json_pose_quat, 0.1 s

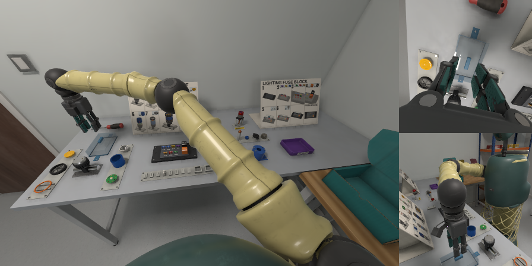R 832 301 133, -1 -1 -100, -23 -97 1, 39. Base. Head -20 39. Camera 131 -29 534, 73 -27 -63, -34 -94 0
{"arm": {"position": [0.832, 0.301, 0.133], "rotation": [0.006, 0.993, -0.115, -0.003], "gripper": 0.039}, "base": [0.000, 0.000, 0.000], "head": [-0.350, 0.680]}

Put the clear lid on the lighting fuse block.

{"arm": {"position": [0.835, 0.302, 0.112], "rotation": [0.003, 0.993, -0.115, 0.001]}}
